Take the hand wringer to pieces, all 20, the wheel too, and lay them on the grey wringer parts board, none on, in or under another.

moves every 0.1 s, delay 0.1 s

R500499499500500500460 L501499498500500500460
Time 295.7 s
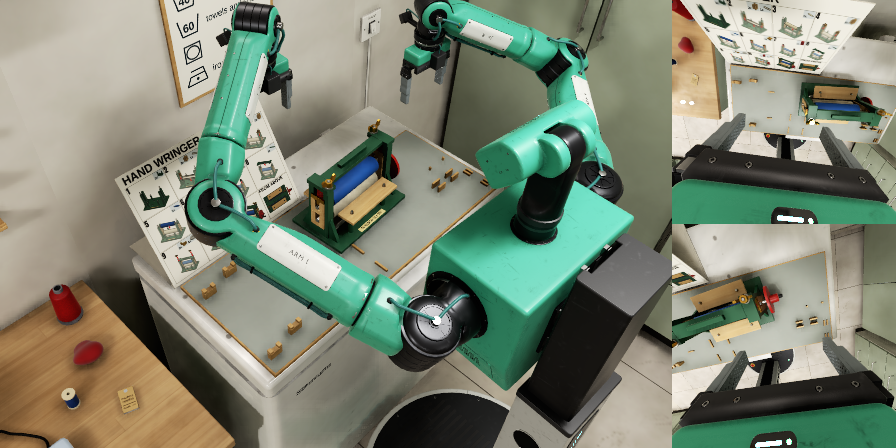C548 R554741574501600499574500568110e637725582 L464720520500600499574500568110e452704436

R497501499500501500460e497497500 L504504499500499500460e501498500
R492505499500504500460e496492499 L509512501500497500460e500498497
R483510500500508500460e491488499 L516523502500494500460e501494496
R473516502500511500460e485485498 L524534504500491500460e502489494
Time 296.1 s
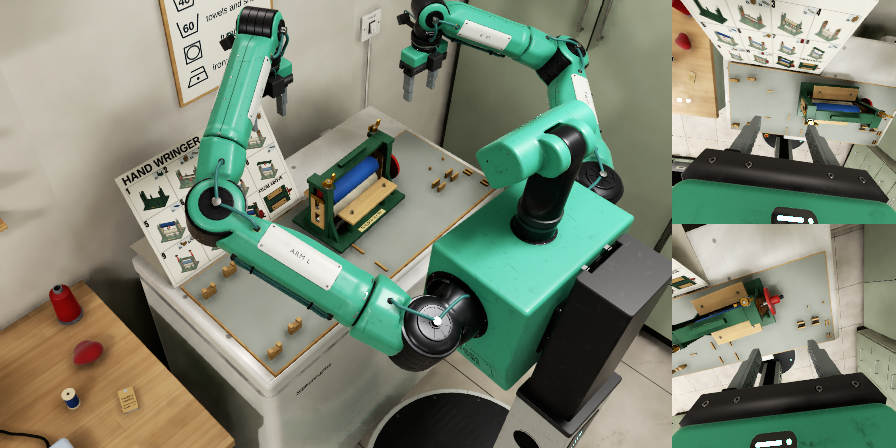C548 R550743574501600499578500563048e636722582 L467725521500600499571501571045e452702435

R467521503501514500460e479484498 L528541505501489500460e502493498
R465522503501515501471e475491498 L529543505501488500474e500504504
R465523503500515501500 L530544505500488499500e499513510
R464523503500515501500 L530544506500489499500
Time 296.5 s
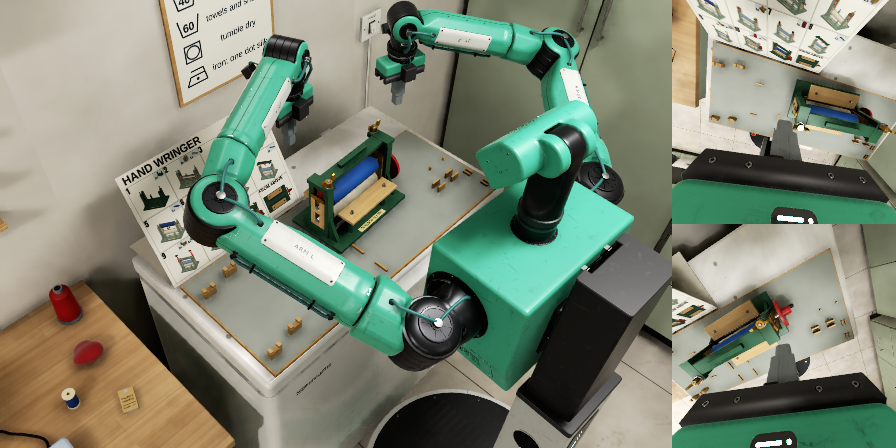C548 R536753576501600499589500546000e626718581 L479743523500600499558501582000e452702435

R466522503501515501500 L529542506500489500500
R471518502501513501500 L527539505501490500500
R478514501500510501500 L523530503501492500500
R486508500500506501500 L515520501500495500500
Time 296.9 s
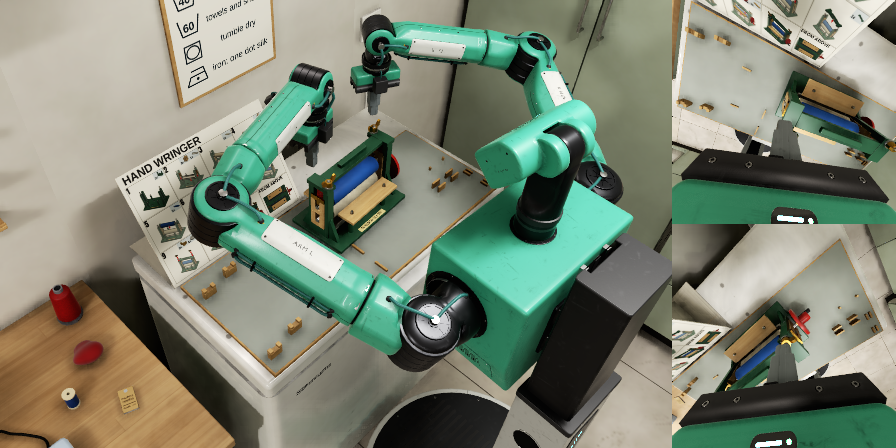C548 R523761578500600499596500528000e615721581 L490760526500600500545501589000e452708441

R492504499501503500500 L509510500500497500500
hold
hold
L500499499
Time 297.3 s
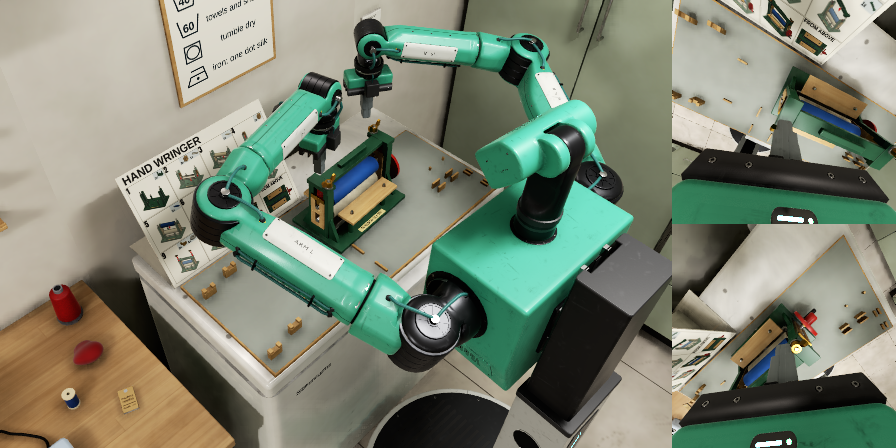C548 R521762578501600500597499526000e613721580 L492763526500600499543501590000e452709442

hold
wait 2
R501498498 L500498498
hold
R501498498
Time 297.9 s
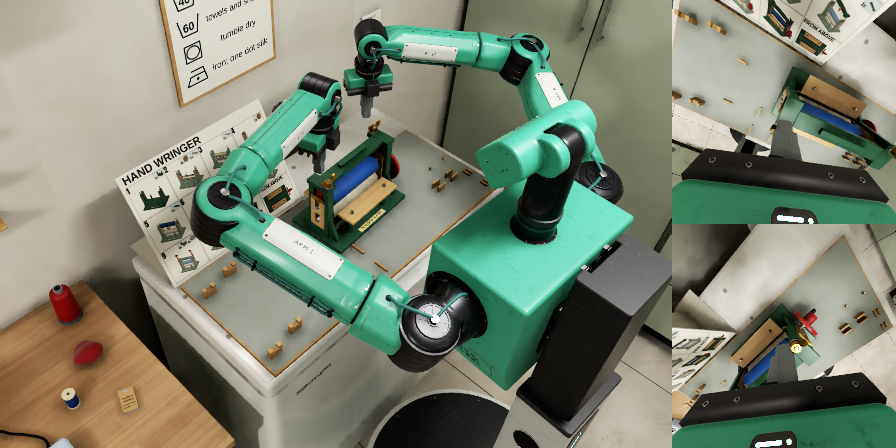C548 R521762578500600500597500526000e613721580 L492763526500600499543501590000e452709442

hold
hold
R500510498 L501509499
R500520498 L501519499
R500521498 L500520499
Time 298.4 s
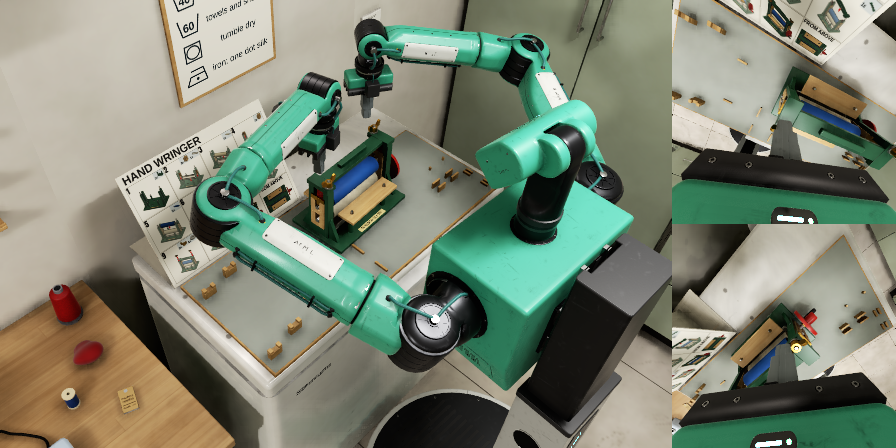C548 R521765577501600500597499526000e613723581 L493765526500600499543501590000e452711442

R500513498 L499514498e499505501
R498506491500501500500 L498506491
R498501484500503500500 L497501484500499500500
R506498477500504500500 L505499478500498500500
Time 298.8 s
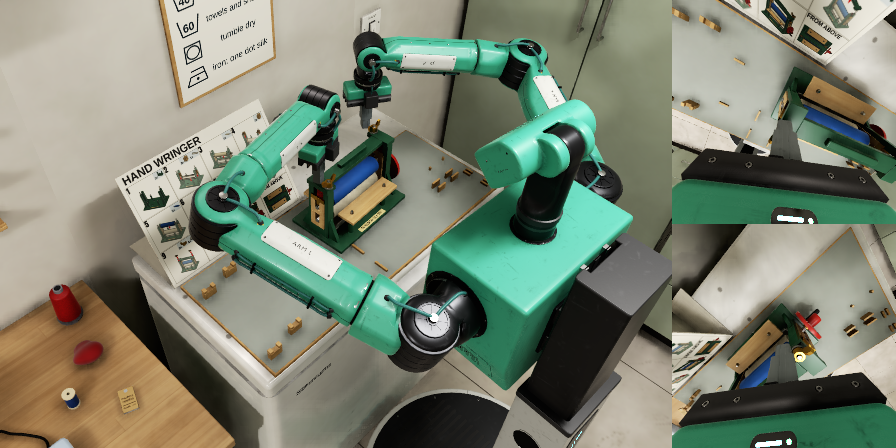C548 R520770575501600500597500525000e612725581 L492770524500600499543501590000e450712439

R517498477500504500500 L516499477500497500500
R527498485499504500500 L527498485500498500500
R532498500499505500500 L532498497500498500500
R528499515500505500500e526501503 L528499513500497500500
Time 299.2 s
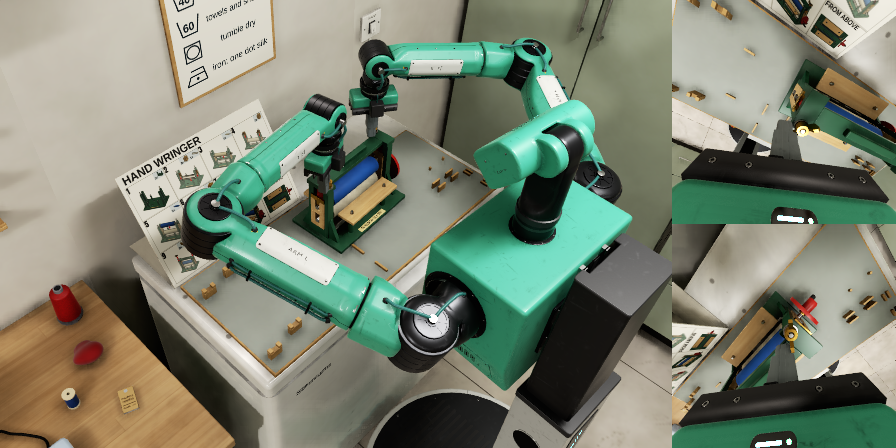C548 R528770568500600500598500519000e621725582 L498770517500600500540500592000e451711439

R518500527500505500500e516499501 L519499525
R500499530500505500500 L503500530500498499500
R485499527500505500500 L489500528500497499500e508503516
R473499514500504500500 L476499517
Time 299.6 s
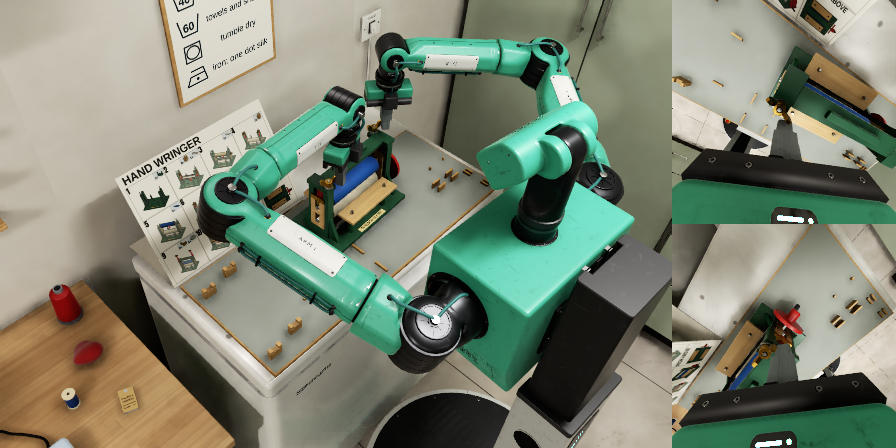C548 R532770579500600500599500511000e623724582 L504770527500600499536501593000e455711448

R469499499500504500500 L469499503501498500500
R473499483501505500500 L471499487501497500500
R481498472501505500500 L478499476500497500500
R498498467500504500500 L493498469500498500500
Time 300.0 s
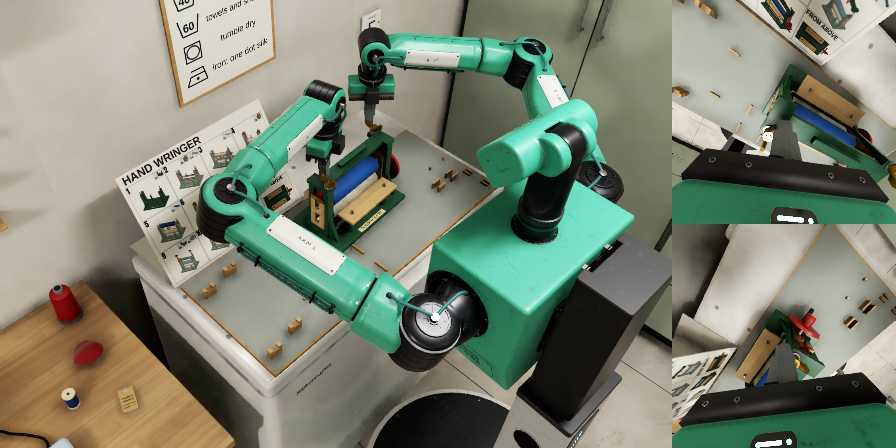C548 R521770578501600499600499505000e613724581 L493770528501600499532500595000e452712442

R514498470500504501500 L507498468500498501500
R526498481500505501500 L522498477500497501500
R532498496500505500500 L531499489500497500500e505494507
R530499513500505499500 L532499505500498500500
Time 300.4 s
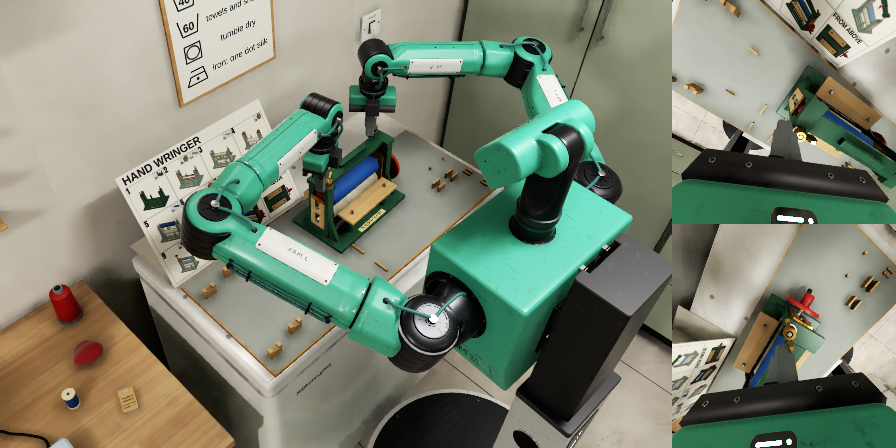C548 R527769568500600500600500498000e620724582 L496770517500600500529500596000e450710438

R521500524500505500500 L525499518500498500500
R504500530500505500500 L512499528500498500500
R489500529500504499500 L498500530500497499500
R476499518500505499500 L482499524500497499500
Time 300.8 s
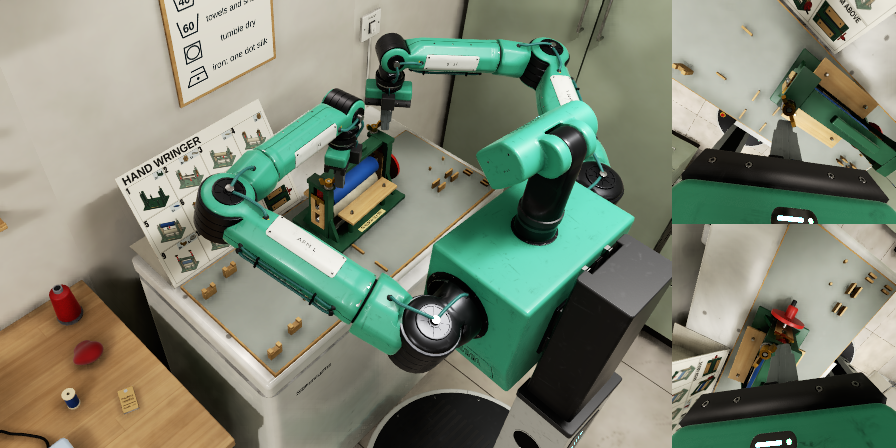C548 R532769578500600500600500491000e623725582 L505770525499600499526501597000e455710448

R469499503500505500500 L472499513
R471498487501505500500 L469499497501498500500
R479498475501504500500e479496496 L473499483501497500500
R495498468501504501500e492495498 L485499472500497501500
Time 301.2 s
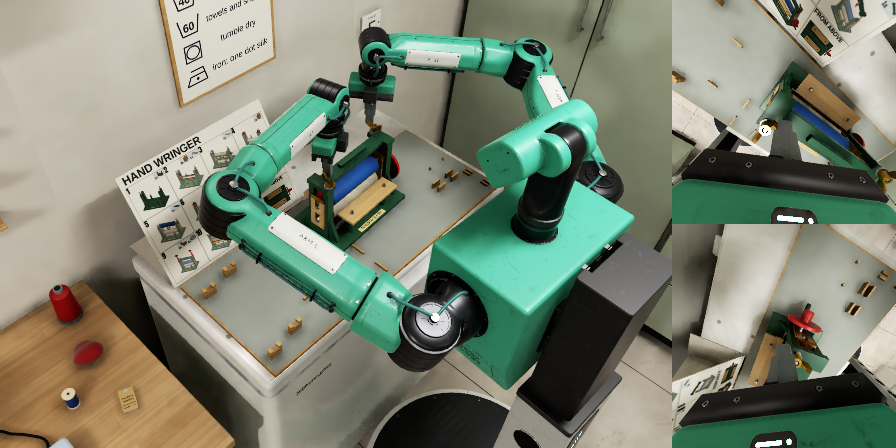C548 R522770579501600499599499484000e613724581 L494770529500600499522501598000e453711444

R510498468500505501500 L499498467500498501500
R523498477500505500500 L514498471500498500500e495496485
R530498491500505500500 L525498481500497500500
R530498508499504500500 L531499496
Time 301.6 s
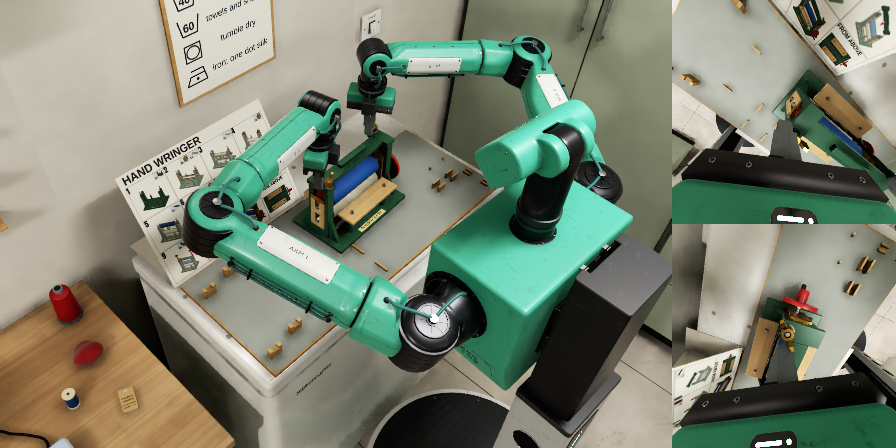C548 R526769568501600500598500478000e619723582 L495770518500600500518500598000e450709437

R524499522499504500500 L531499510500498500500
R509499530500505500500 L520500523500497500500
R494500530500505500500 L507500530
R479499521500505500500 L491500528500498499500
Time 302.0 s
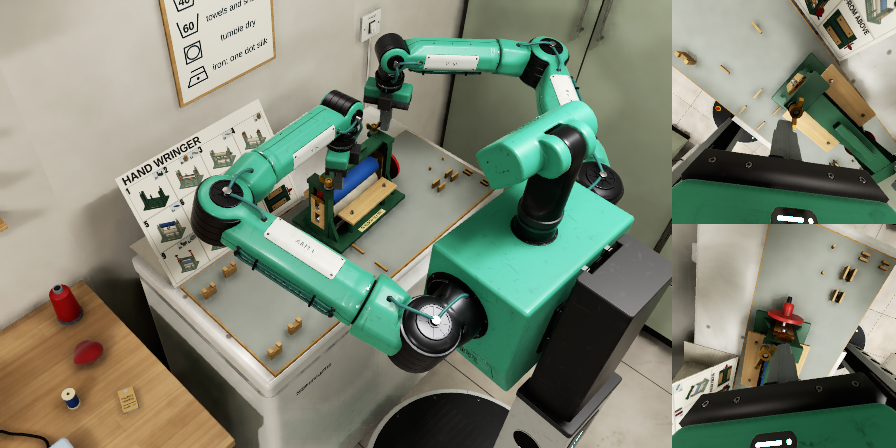C548 R533769577500600500596500471000e624724582 L505769523499600500514500599000e455709446

R470499508500505500500 L478499520500497499500
R470499492501505500500 L470499505500497500500
R476499478501504500500 L469499491501498500500e491500484
R490498469501504500500 L477498478501498500500
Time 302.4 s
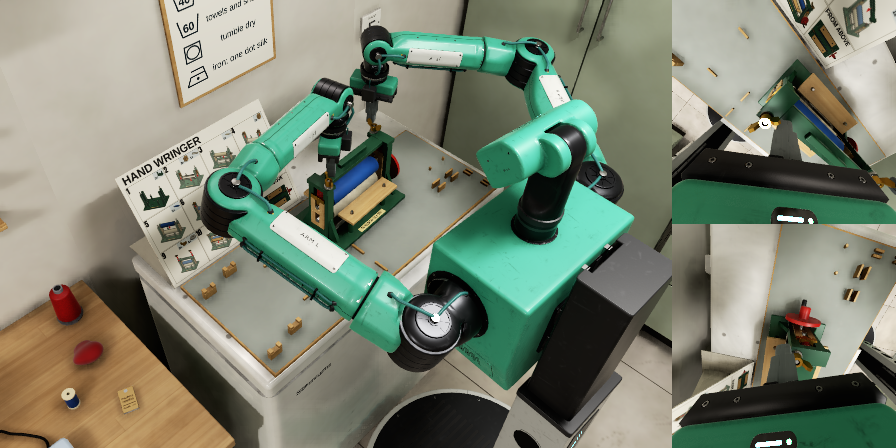C548 R522769580500600499593499464000e614724581 L496770530500600499511501599000e454710445

R505498467500505500500 L490498470501497501500
R520498474500505500500e515497502 L505498469500497501500
R529498486500504500500 L518498474500498500500
R527498499500503500500 L523499486500498500500
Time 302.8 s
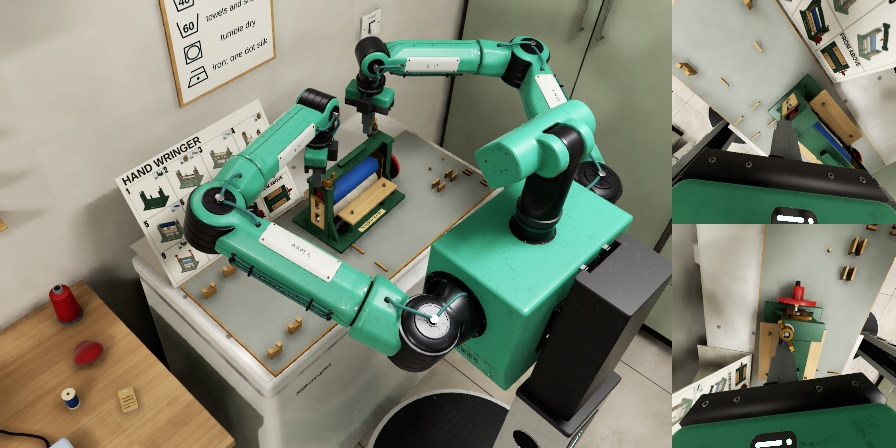C548 R525769569500600500591500458000e619722582 L493769519500600500507500600000e450709436

R518499509499503500500 L520499498
R508500509 L511499503
R503500504 L504500501
L501500499
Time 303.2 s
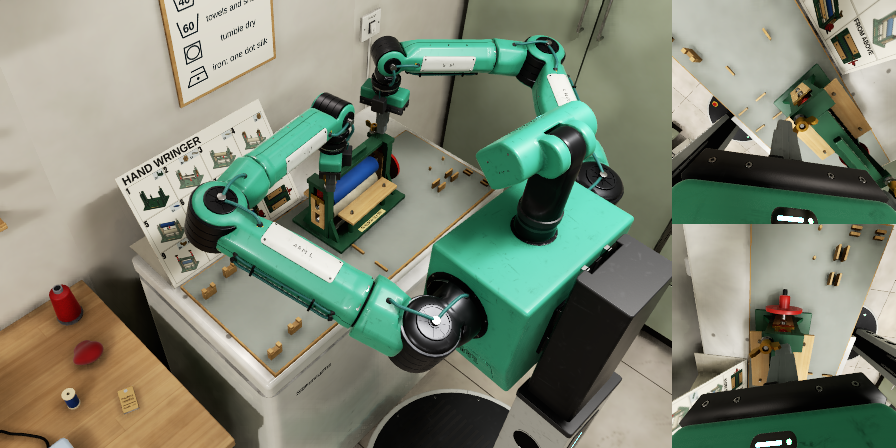C548 R531769571500600499590499456000e623723582 L500769518500600500505500600000e451708438

hold
hold
hold
R506499505500501500500 L508499501500499500500
R509500511500503500500 L514499504
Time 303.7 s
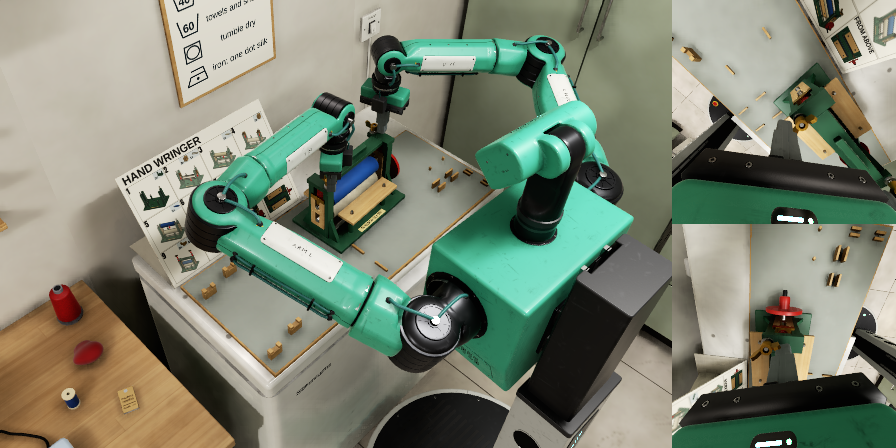C548 R531769571500600499590499456000e624723582 L500769518500600500505500600000e451708439

R504499521500504500500 L516499515500498500500
R494499527500504500500 L511499525
R480499521501504500500 L497500528500498500500
R471500510501505500500 L483500525500497500500
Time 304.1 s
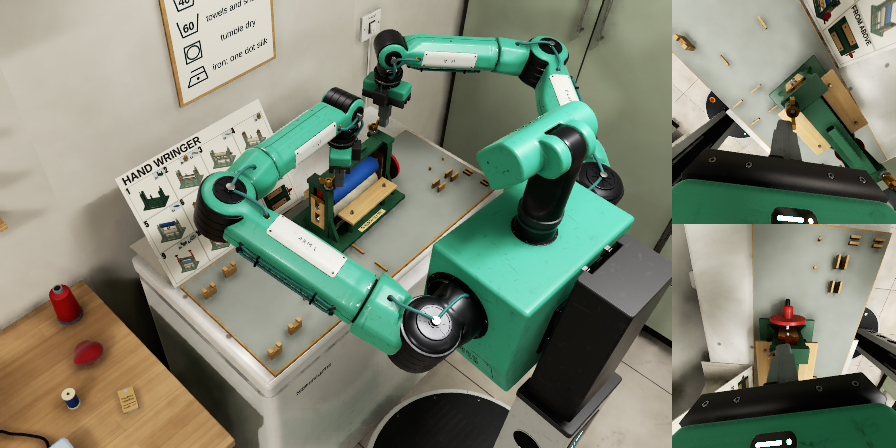C548 R531769580500600499587499451000e622724582 L505769525500600499503501600000e456709447

R470499493501505500500 L472500512500497500500
R476498478500505500500 L469499497501497500500e493501489
R489498469501504501500 L474498482501498500500
R503498466501504501500 L484497472501498500500
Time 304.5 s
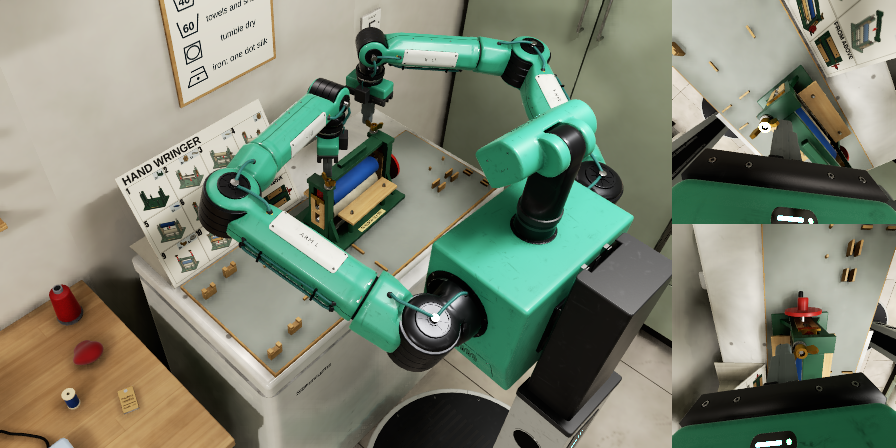C548 R521769577501600499583499445000e613723581 L494770529500600499498501600000e453709443

R519498474500505500500 L500498468500498500500
R529498486499505500500 L513499471500497500500
R531499503500505500500e527499503 L525499482500497500500
R527500516500504500500 L530499495
